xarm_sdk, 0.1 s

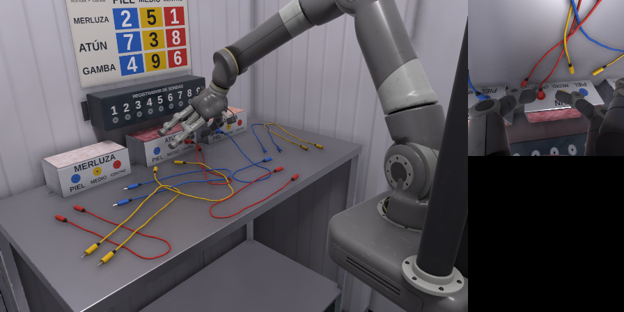R 725 141 76, 42 21 -88, -19 97 14, 32, tips 0 -28 158, 30 125 157, 0 27 160, -30 125 156. Base. Camera -266 682 475, 76 -52 -39, -58 -82 -2
arm.set_servo_cartesian([725.4, 140.9, 76.3, 171.0, 26.7, -172.8])
arm.set_gripper_position(177)
arm.move_thumb(0.0, -28.4, 157.6)
arm.move_index(30.3, 124.7, 156.8)
arm.move_middle(0.0, 26.7, 160.0)
arm.move_ring(-30.3, 124.7, 156.5)
base.move(0.0, 0.0, 0.0)

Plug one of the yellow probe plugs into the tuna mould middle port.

arm.set_servo_cartesian([722.2, 159.9, 76.1, 172.6, 26.7, -167.5])
arm.set_gripper_position(123)
arm.move_thumb(0.0, -23.4, 157.6)
arm.move_index(30.3, 124.8, 156.7)
arm.move_middle(0.0, 21.7, 160.0)
arm.move_ring(-30.3, 124.8, 156.4)
